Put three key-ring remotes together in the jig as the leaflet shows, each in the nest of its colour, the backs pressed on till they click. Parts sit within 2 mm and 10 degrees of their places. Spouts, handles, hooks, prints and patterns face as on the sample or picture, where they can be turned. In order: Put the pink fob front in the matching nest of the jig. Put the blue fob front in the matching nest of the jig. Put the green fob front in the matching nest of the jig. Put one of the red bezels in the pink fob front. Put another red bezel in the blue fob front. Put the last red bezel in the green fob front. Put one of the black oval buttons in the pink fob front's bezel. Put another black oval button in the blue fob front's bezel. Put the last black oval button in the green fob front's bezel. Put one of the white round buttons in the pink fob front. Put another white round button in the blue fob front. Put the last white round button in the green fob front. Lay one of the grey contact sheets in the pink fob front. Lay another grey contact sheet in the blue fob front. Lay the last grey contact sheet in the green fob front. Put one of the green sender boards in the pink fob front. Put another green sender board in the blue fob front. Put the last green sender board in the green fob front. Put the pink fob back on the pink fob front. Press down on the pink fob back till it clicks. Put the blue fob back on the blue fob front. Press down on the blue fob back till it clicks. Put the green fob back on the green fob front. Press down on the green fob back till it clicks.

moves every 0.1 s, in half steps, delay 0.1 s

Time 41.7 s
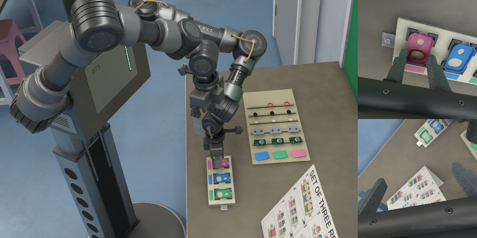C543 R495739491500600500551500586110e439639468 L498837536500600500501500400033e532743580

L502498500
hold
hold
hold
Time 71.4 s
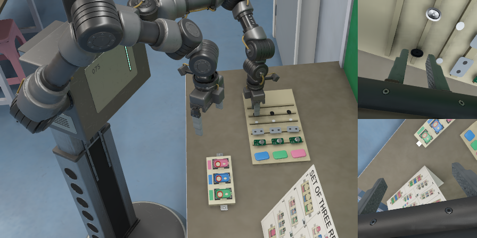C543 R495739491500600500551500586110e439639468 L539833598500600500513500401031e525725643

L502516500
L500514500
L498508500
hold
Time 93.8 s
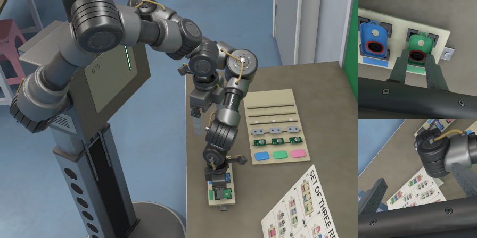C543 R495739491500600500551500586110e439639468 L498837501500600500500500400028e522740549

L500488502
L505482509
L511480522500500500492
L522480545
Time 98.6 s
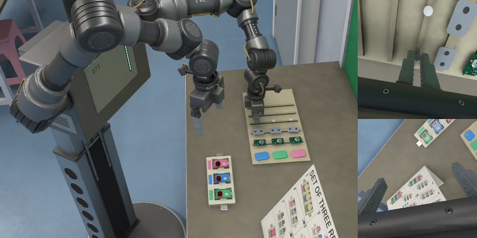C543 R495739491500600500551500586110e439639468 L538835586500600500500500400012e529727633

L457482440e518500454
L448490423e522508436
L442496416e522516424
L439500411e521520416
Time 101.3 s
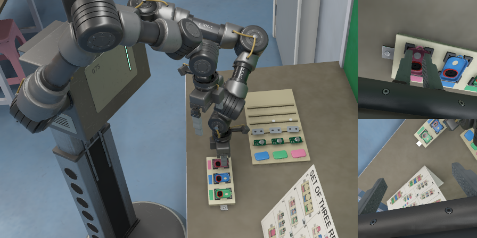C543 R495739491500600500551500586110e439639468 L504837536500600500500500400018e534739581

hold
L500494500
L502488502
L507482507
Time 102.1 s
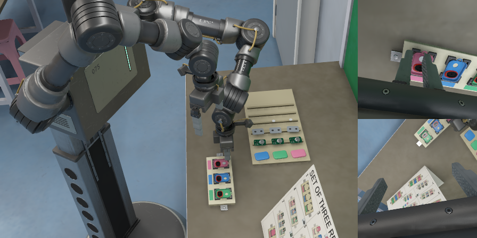C543 R495739490500600500551500586110e439639468 L509832541500600500500500400018e535736586

L573498572e506474592
L577500577e501476589
L577500575e497476584
L577500575e493476582
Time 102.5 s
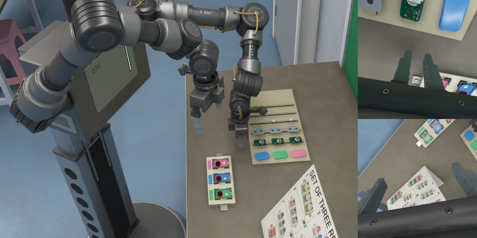C543 R495740491500600500551500586110e439639468 L523832555500600500500500400021e537731603

L577500575
L577498575
L577500575
L577500573
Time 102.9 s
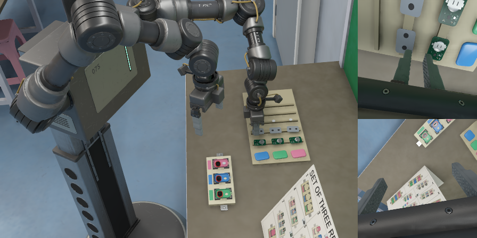C543 R495739491500600500551500586110e439639468 L538832570500600500500500400021e535727618

L572500570
L561500558
L550502549
L536504535
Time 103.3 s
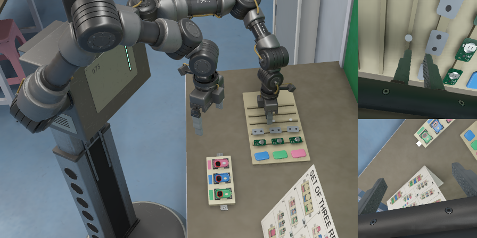C543 R495739491500600500551500586110e439639468 L552832583500600500500500400021e532725627

L521506523
L511506509
hold
hold
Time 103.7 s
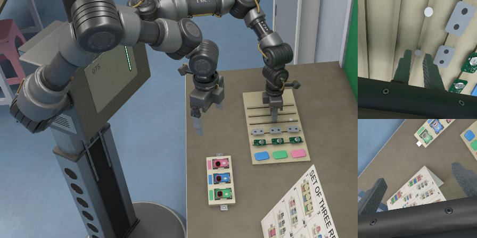C543 R495739491500600500551500586110e439639468 L556833587500600500500500400021e532725628

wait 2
L500506500
L500514500
L498518500
L498518500
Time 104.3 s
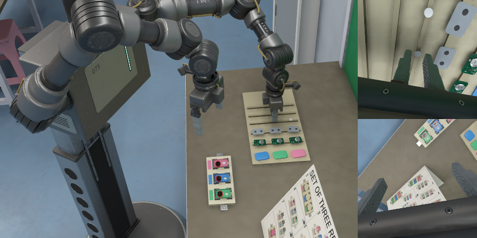C543 R495739491500600500551500586110e439639468 L556834587500600500500500400021e532726628

L500514500
L500508500
hold
hold
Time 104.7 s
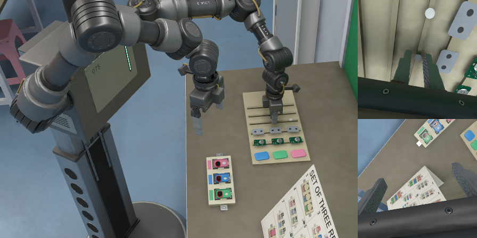C543 R495739491500600500551500586110e439639468 L556837587500600500500500400021e532728627

L500500500500500500490
hold
hold
hold
hold
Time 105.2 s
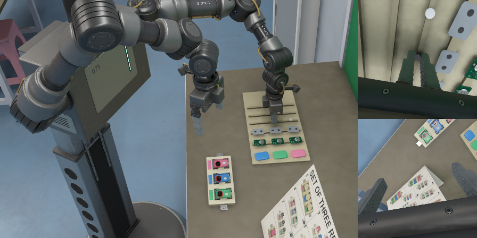C543 R495739491500600500551500586110e439639468 L556837587500600500500500400012e532728627

hold
L498494498e502490498
L498488498
L493480491
L484476482
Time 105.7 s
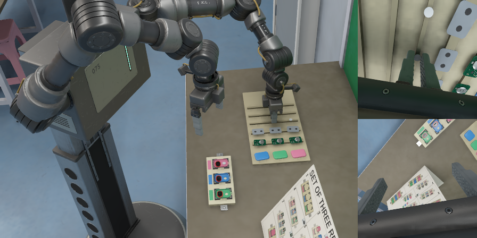C543 R495739491500600500551500586110e439639468 L556836586500600500500500400012e532727627

L469476458
L453482439
L441490424
L436496417
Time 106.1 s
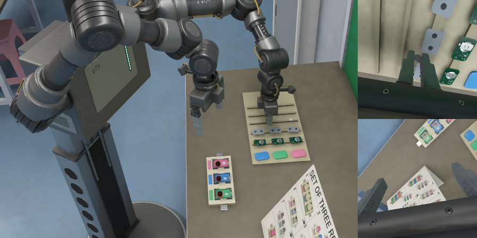C543 R495739491500600500551500586110e439639468 L549832578500600500500500400012e533725625

L431500410e514514437
L431500410e516510427
L433500411
L431500410
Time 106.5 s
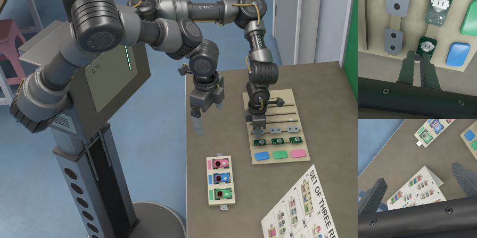C543 R495740491500600500551500586110e439639468 L536832560500600500500500400012e536728613

L430500414
L431500412
L433498411
L433500413
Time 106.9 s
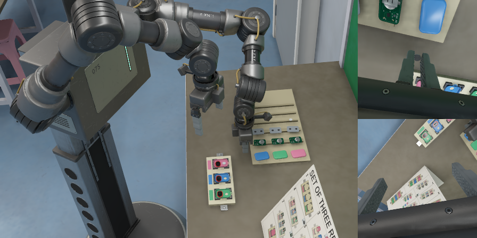C543 R495739491500600500551500586110e439639468 L522832543500600500500500400012e537732596

L434500415e487512401
L436500417
L447500429
L453506441
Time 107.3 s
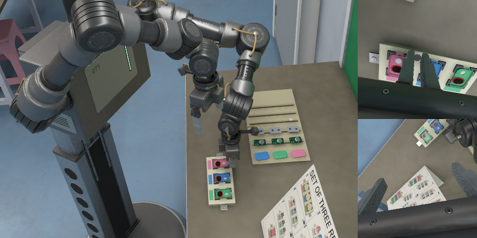C543 R495739491500600500551500586110e439639468 L510832526500600500500500400012e534734577

L469510460
L479514475
L491516489
L496518497
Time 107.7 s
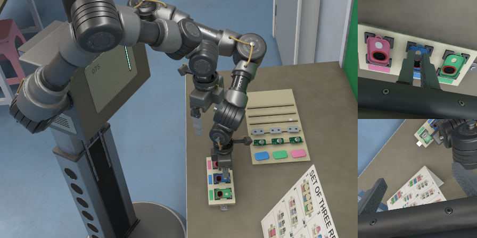C543 R495739491500600500551500586110e439639468 L504834519500600500500500400012e531737567

L500514500
L500510500
hold
hold
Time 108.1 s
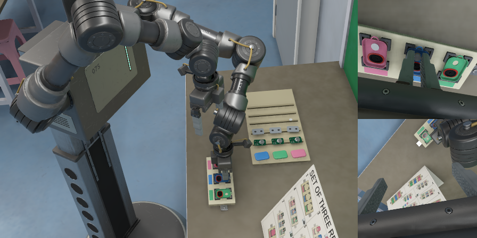C543 R495739491500600500551500586110e439639468 L504836519500600500500500400012e530739566

hold
L498500500500500500506
hold
hold
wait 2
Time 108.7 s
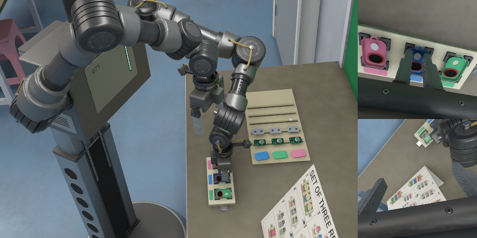C543 R495739491500600500551500586110e439639468 L504837519500600500500500400018e530740566

hold
L500494500
L502490502
L509482509
L518480518500500500503
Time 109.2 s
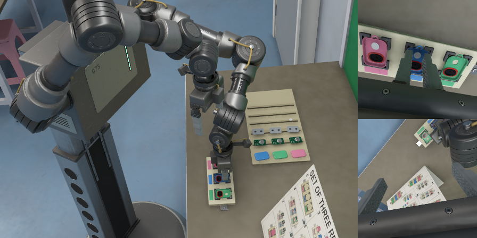C543 R495739491500600500551500586110e439639468 L504836519500600500500500400018e530739566

L538480535
L554486551
L570492568
L575496574e521476585
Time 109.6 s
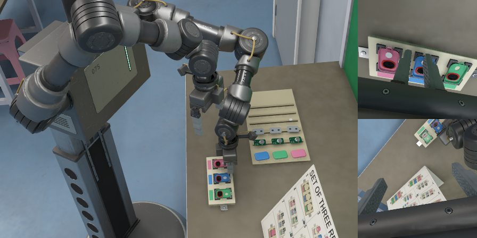C543 R495739490500600500551500586110e439639468 L510832525500600500500500400021e533736574

L578498579e517476589
L578500579e511478586
L579500577e506482579
L579500577e502484575
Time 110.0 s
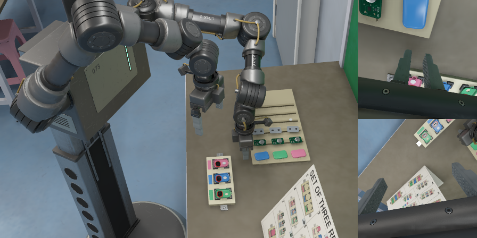C543 R495739491500600500551500586110e439639468 L525832540500600500500500400021e537731591

L579500577e501480573
L578500579
L578498579
L578498579
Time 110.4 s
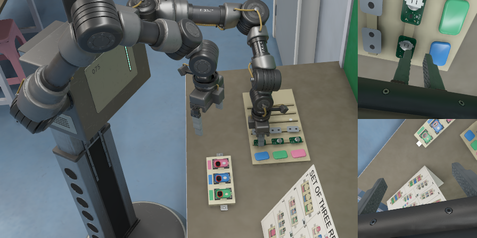C543 R495740491500600500551500586110e439639468 L541832555500600500500500400021e537728606

L579500577
L579500577
L577500577
L573500572
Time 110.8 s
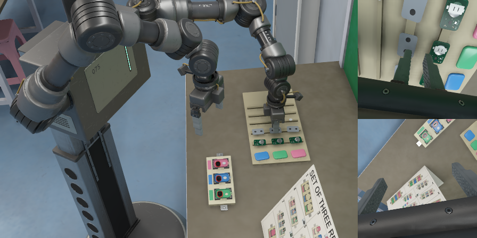C543 R495739491500600500551500586110e439639468 L557832571500600500500500400021e536726615

L562502563
L552504551
L536504535
L523504521
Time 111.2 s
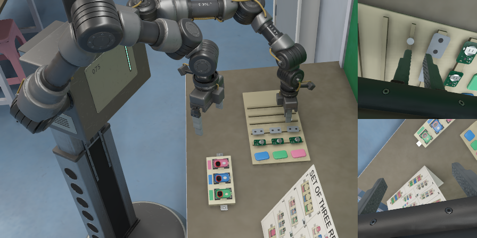C543 R495739491500600500551500586110e439639468 L570832584500600500500500400021e535726618

L511504509
hold
hold
hold
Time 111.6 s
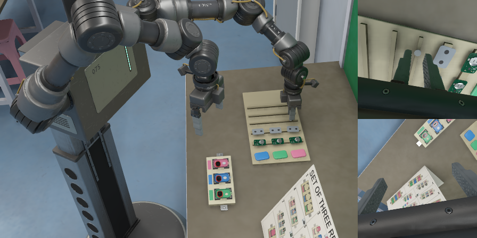C543 R495739491500600500551500586110e439639468 L573833587500600500500500400021e535726618

L500500500
L500502500
L498506500
L498512500
L500518500e502506488
L500520500
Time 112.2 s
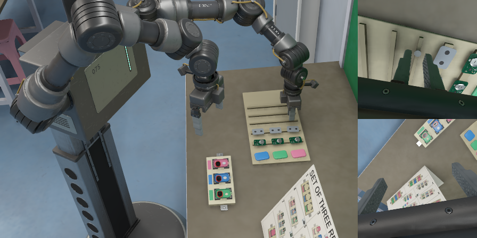C543 R495739491500600500551500586110e439639468 L573834587500600500500500400021e535727618

L500514500
L498508500
L500502500
hold
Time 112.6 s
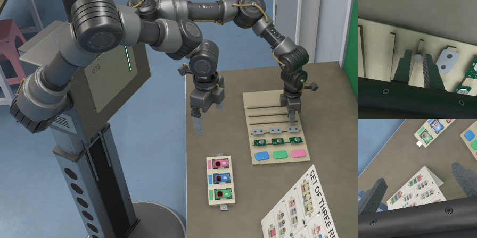C543 R495740491500600500551500586110e439639468 L573837587500600500500500400021e535728616

L500500500500500500490
hold
hold
hold
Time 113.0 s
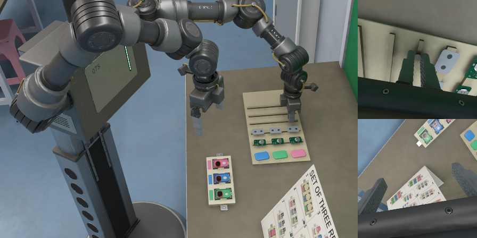C543 R495739491500600500551500586110e439639468 L573837587500600500500500400012e535729616

L500498500500500500497
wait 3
L500494500
L498488498
L491480491
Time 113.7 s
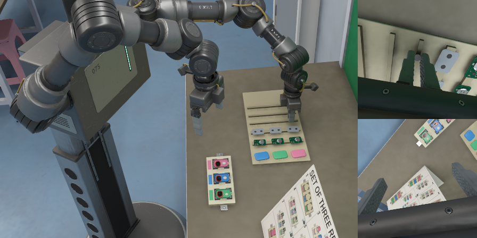C543 R495739491500600500551500586110e439639468 L573837587500600500500500400011e535728616

L482476480
L467478459
L451482439
L437490423
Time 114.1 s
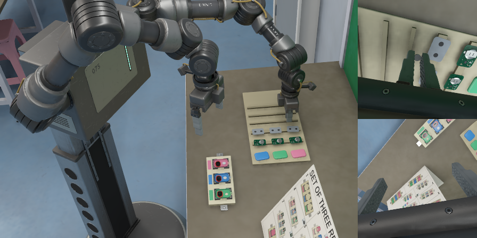C543 R495739491500600500551500586110e439639468 L568833581500600500500500400011e535726617

L432496415
L429500414
L427500410e509504449
L427500412
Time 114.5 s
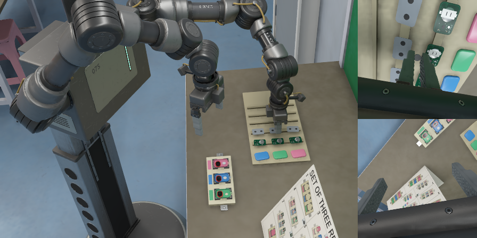C543 R495739491500600500551500586110e439639468 L555832565500600500500500400011e536726612

L431498410
L429500412
L429500412
L427500412
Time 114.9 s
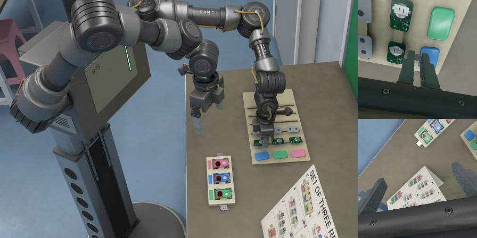C543 R495739491500600500551500586110e439639468 L541832547500600500500500400011e537728600

L429500412
L429500410
L429500410e486512409
L429500412e480512407
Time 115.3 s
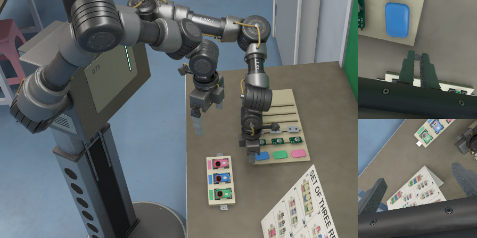C543 R495739491500600500551500586110e439639468 L527832530500600500500500400011e536732584

L429498412e476512408
L429500414e469514409
L432500419e467512413
L443502430
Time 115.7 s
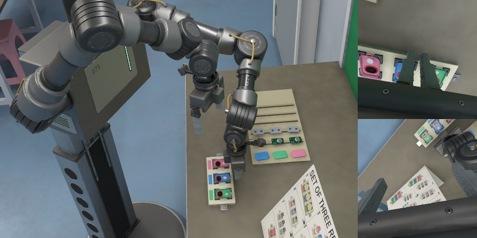C543 R495739491500600500551500586110e439639468 L513832513500600500500500400011e531735566

L453506443
L467510459
L481514475
L491516489
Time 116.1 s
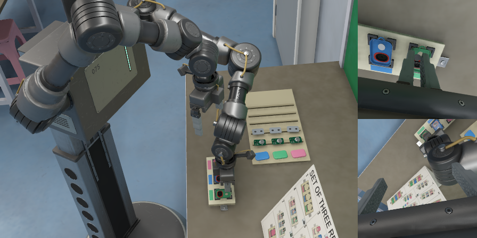C543 R495739491500600500551500586110e439639468 L504833502500600500500500400011e525737553

L496516497
L500514500
L500510500
hold
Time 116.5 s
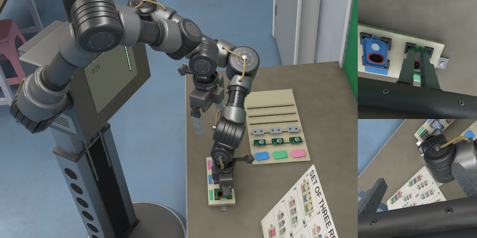C543 R495739491500600500551500586110e439639468 L504836501500600500500500400011e524739551

hold
hold
L500500500500500500506
hold
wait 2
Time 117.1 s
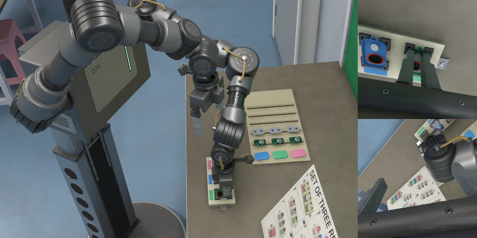C543 R495739491500600500551500586110e439639468 L504837501500600500500500400017e524740551

hold
hold
L500494500
L502488502
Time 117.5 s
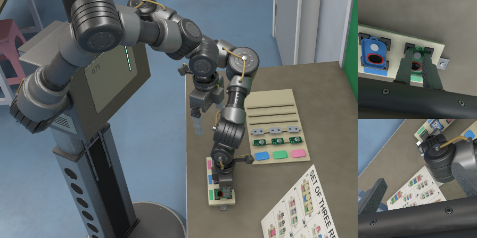C543 R495739491500600500551500586110e439639468 L504837501500600500500500400017e524740551

L507482511
L511480526500500500522
L524482549
L537486575500498500500
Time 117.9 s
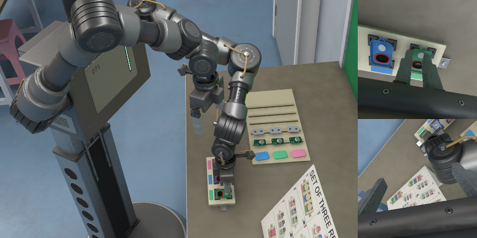C543 R495739490500600500551500586110e439639468 L505833504500600500500500400023e525738554

L546492595
L551496603e537484602
L552500610e532482607
L552500610500498500500
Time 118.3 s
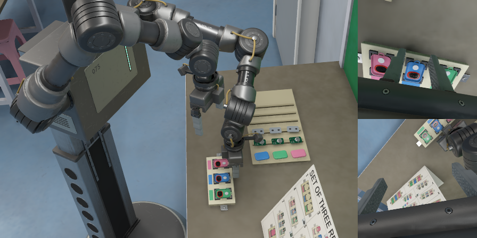C543 R495740491500600500551500586110e439639468 L514832523500600500501500400039e533735571

L551500607
L553500608
L552500610
L554500610500498500500
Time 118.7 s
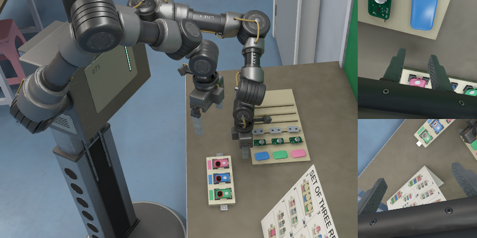C543 R495739491500600500551500586110e439639468 L525832544500600500501500400039e537732593

L551500605e493478602
L547500601
L541502588
L533504571500498500500
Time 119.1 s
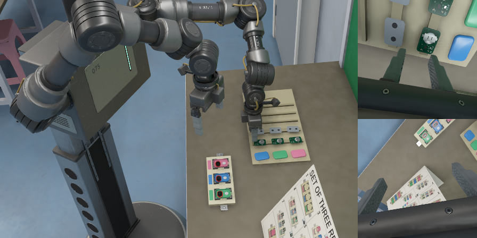C543 R495739491500600500551500586110e439639468 L535832565500600500502500400039e536728614

L524506548
L516508530
L508506515
L503504506
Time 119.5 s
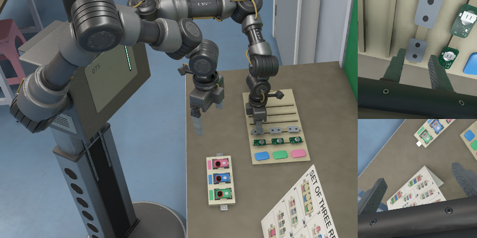C543 R495739491500600500551500586110e439639468 L539833574500600499503499400039e533728623

L500502500
hold
hold
hold
L500506500
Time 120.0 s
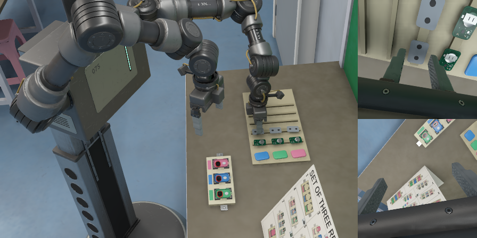C543 R495739491500600500551500586110e439639468 L539834574500600500503500400039e533728623

L498514500
L498518500
L498518500
L500514500
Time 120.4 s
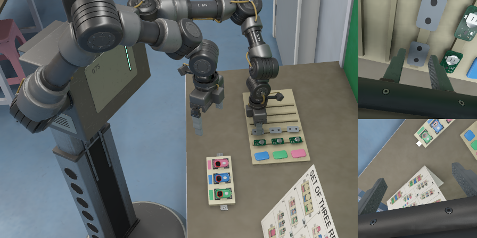C543 R495739491500600500551500586110e439639468 L539836574500600500503500400039e533729623

hold
L500504500
hold
L500500500500500500490
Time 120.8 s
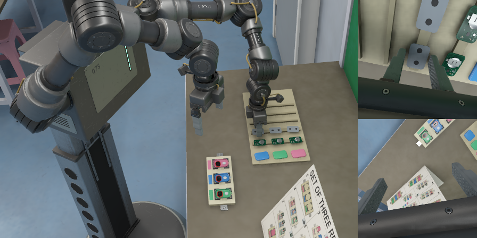C543 R495739491500600500551500586110e439639468 L539838574500600500503500400039e533730622

hold
hold
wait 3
L498492500
L498486498
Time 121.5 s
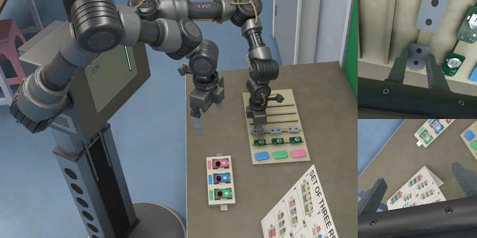C543 R495739491500600500551500586110e439639468 L539838574500600500503500400031e533731622

L491478491
L480474481
L462474463500502500500
L447480445e514496455
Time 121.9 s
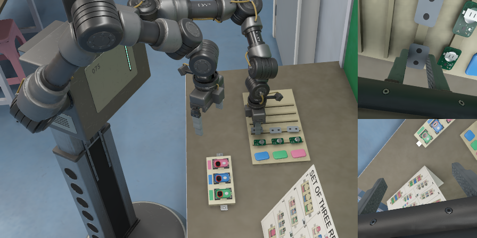C543 R495739491500600500551500586110e439639468 L537834573500600499503499400031e533729622

L430490430
L421496423502502500500
L418500421
L420500421500502500500
